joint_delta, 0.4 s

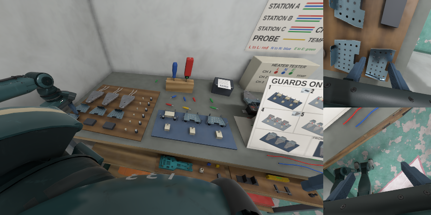R joints 67 77 -59 127 91 -99 48, 346 -319 110, 0 0 -100, 0 -100 0, 110. L joints 85 116 -97 95 91 -78 -94, 201 643 33, 1 1 -100, -96 -30 -1, 54. Torso joints 368. Base. Head 29 43. Camera 102 41 451, 64 36 -68, 49 -87 0

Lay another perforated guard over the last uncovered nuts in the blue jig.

L500500500500500500500483
